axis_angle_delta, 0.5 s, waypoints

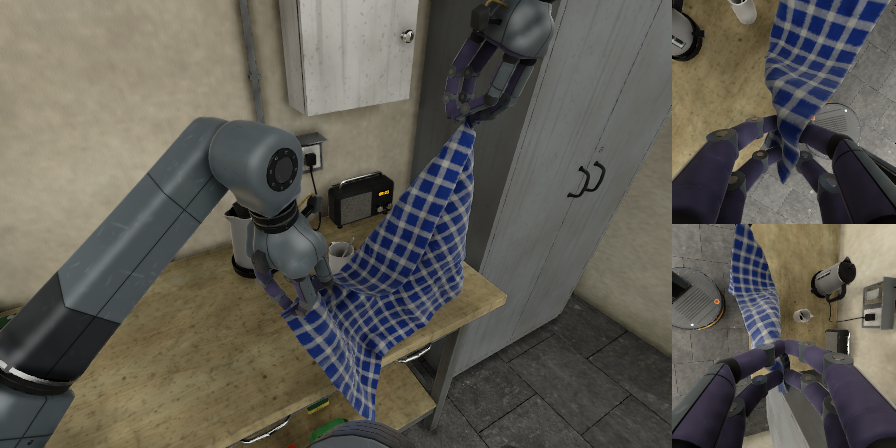R 638 192 573, 10 33 -94, 67 68 31, 0, tips 22 -5 176, 22 7 177, -22 9 177, -22 -10 176. L 350 407 335, 18 -2 -98, -24 -97 -2, 0, tips 22 6 177, 22 -13 176, -22 -8 176, -22 5 177. Camera 3 223 748, 78 26 -57, 31 -95 -2

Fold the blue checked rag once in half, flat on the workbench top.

right position: -0.9 -4.4 -5.2; rotation: -0.64 0.77 -0.03 11.4; thumb: 0.0 3.4 -2.2; index: 0.0 -5.0 -3.7; middle: 0.0 -4.8 -3.5; ring: 0.0 4.8 -3.3
left position: -4.6 3.5 5.2; rotation: -0.40 0.52 -0.75 18.2; thumb: 0.0 -3.5 -2.3; index: 0.0 4.9 -3.3; middle: 0.0 4.7 -3.5; ring: 0.0 -4.8 -3.6
